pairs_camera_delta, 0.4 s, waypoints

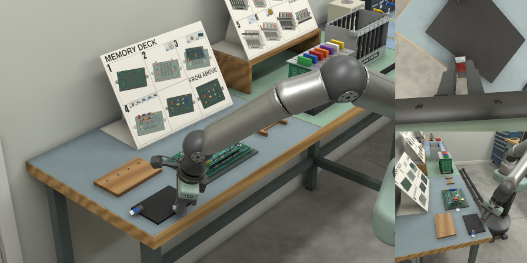R -45 189 1675, -22 69 69, -3 -71 71, 13. Base. Camera 1004, -2 -88 -48

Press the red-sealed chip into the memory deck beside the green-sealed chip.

position x=+9 y=-59 z=-7 rotation rx=-5.1 ry=+12.2 rz=+9.5 grip=-13 | base forward=+0 left=+0 turn_left=+0.0
